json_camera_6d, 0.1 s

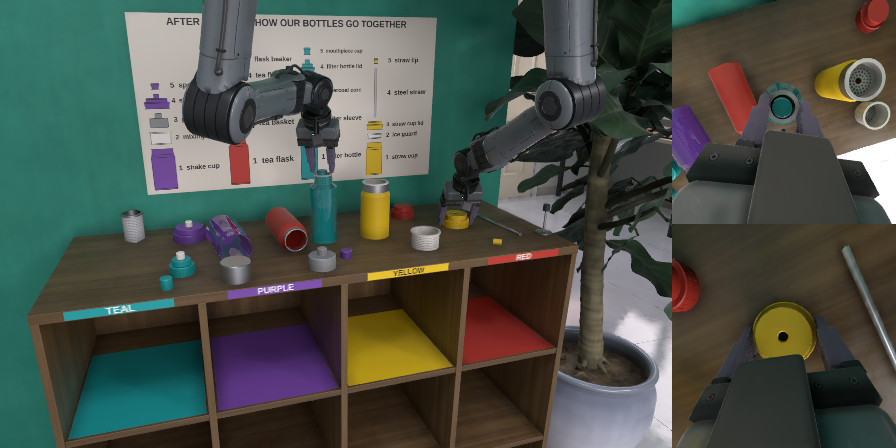R 337 -15 1413, -2 69 72, 100 -2 5, 74. L -34 -144 1238, 8 72 69, 99 5 -16, 37. Base. Camera 1354, 0 -95 -32
{"right": {"position": [0.337, -0.015, 1.413], "rotation": [-0.044, -0.724, 0.688, 0.999, -0.018, 0.045], "gripper": 0.074}, "left": {"position": [-0.034, -0.144, 1.238], "rotation": [0.148, -0.688, 0.711, 0.986, 0.046, -0.161], "gripper": 0.037}, "base": [0.000, 0.000, 0.000]}

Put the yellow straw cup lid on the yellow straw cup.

{"right": {"position": [0.337, -0.015, 1.413], "rotation": [-0.044, -0.723, 0.690, 0.999, -0.017, 0.045], "gripper": 0.064}, "left": {"position": [-0.030, -0.162, 1.229], "rotation": [0.056, -0.705, 0.707, 0.994, -0.024, -0.102], "gripper": 0.037}, "base": [0.000, 0.000, 0.000]}
